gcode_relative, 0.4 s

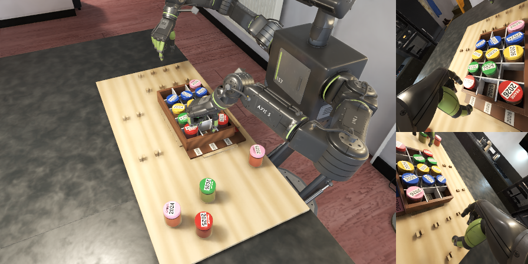R 426 -387 147, 0 0 -100, 81 58 0, 35, tips 15 12 124, 15 81 125, 6 44 74, -10 40 66, -21 39 60. L 459 42 122, 1 0 -100, -71 70 -1, 39, tips 15 -10 124, 15 -83 125, 7 -44 74, -10 -40 66, -22 -39 59. Base. Camera 741 654 759, -29 -65 -70, -92 40 0

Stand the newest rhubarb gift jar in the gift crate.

T2 G91 G1 X30.6 Y91.8 Z-2.5 A0.0 B0.0 C0.0 S38.3
